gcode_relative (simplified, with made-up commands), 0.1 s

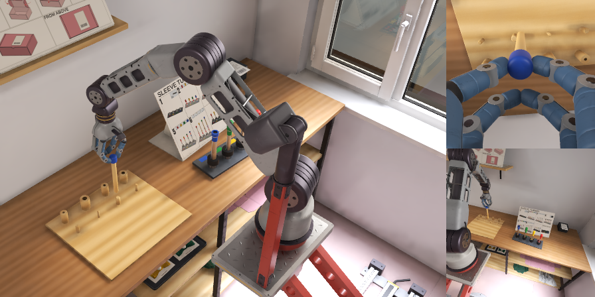R 841 158 259, 0 0 -100, 8 100 0, 18, tips 18 -17 146, 18 17 146, -18 6 143, -18 -6 143. Base. Camera -217 962 1425, 45 -61 -65, -77 -64 6

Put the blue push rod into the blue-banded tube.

G91 G1 X-18.5 Y-14.8 Z5.7 A0.0 B0.0 C0.0 S3.6
